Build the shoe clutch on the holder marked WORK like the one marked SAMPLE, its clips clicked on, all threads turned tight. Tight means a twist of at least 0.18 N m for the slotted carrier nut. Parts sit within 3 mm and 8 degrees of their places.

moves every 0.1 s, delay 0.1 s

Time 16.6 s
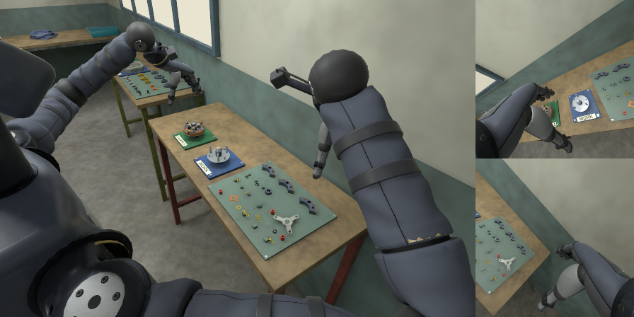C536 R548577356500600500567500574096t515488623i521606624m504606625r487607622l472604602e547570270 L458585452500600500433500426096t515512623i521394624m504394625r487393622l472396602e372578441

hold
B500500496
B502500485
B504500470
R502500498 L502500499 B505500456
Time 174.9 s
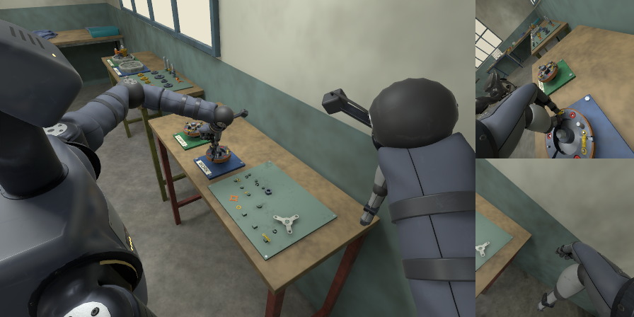C536 R563578326500600500583500556096t515488623i521606624m504606625r487607622l472604602e540571244 L475650479496600506554507416000t515463624i516445626m506455565r490458558l478459552e413582451

L502500501
hold
hold
hold
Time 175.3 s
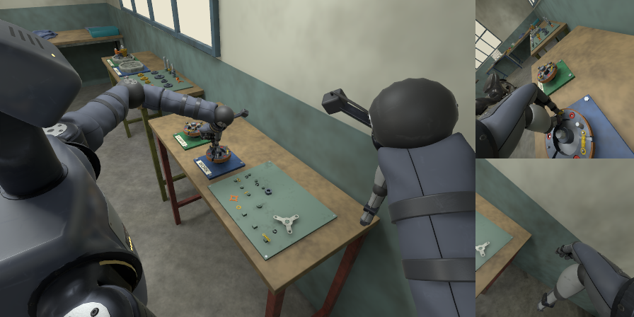C536 R563578326500600500583500556096t515488623i521606624m504606625r487607622l472604602e541571244 L476650479496600506554507416000t515463624i516445626m506455565r490458558l478459552e414582451

L500500500
hold
hold
L501500501499503502500
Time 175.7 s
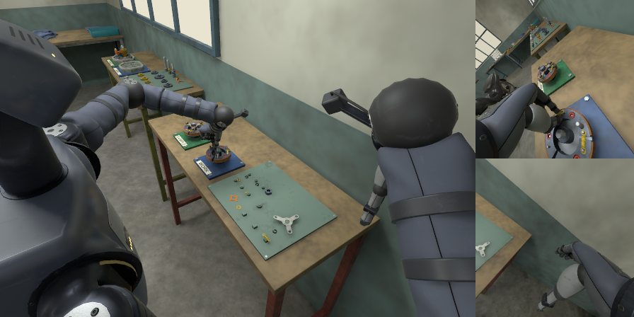C536 R563578326500600500583500556096t515488623i521606624m504606625r487607622l472604602e540571244 L476650479496600506554507416000t515463624i516445626m506455565r490458558l478459552e414582451

L502500501498505505500
L503500501497506506500
L503500501497506506500
L502501501497506506500
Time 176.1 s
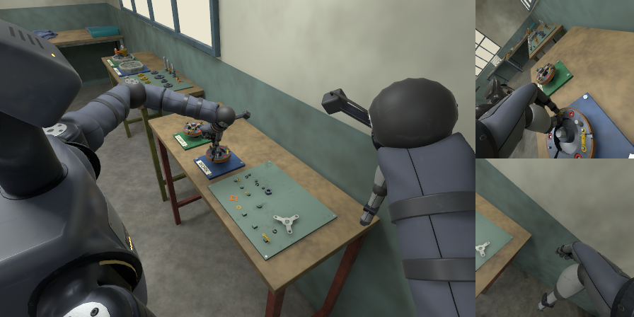C536 R563578326500600500583500556096t515488623i521606624m504606625r487607622l472604602e540571244 L476650479490599503548507412000t515463624i516446626m506455565r490458558l478459552e416582451

L502501500498505506500
L502501501498500505500
L501501501498495504500
hold
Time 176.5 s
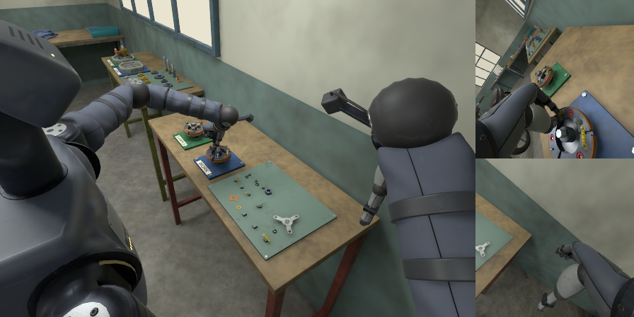C536 R562578326500600500583500556096t515488623i521606624m504606625r487607622l472604602e541571244 L476650480482598500545508411000t515463624i516445626m506455565r490458558l478459552e420582450

L499500499
L499500499500501500500
hold
hold
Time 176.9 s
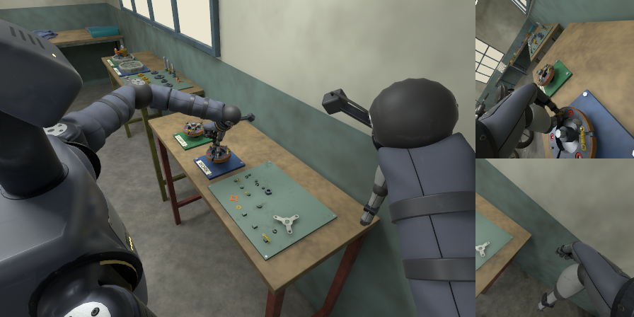C536 R563578326500600500583500556096t515488623i521606624m504606625r487607622l472604602e540571244 L476650479481598499546508411000t515463624i516445626m506455565r490458558l478459552e420582450

hold
hold
L499500500501498498500
L498500499503496495500
L498500498503496494500
